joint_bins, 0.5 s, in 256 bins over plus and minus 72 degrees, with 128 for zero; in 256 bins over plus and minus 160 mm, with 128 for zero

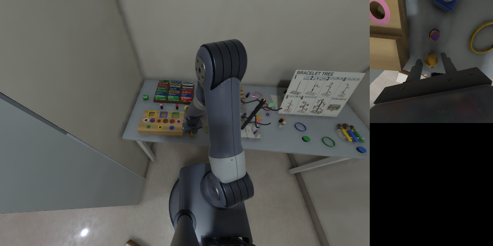R joints -18 43 112 -1 25 -1, 385 104 31, 0 -1 -100, 33 -94 1, 50. Torso joints 510. Base. Camera 11 153 742, 54 -1 -84, -1 -100 0

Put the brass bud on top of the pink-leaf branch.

128 128 128 130 128 126 55 128 128 128 128
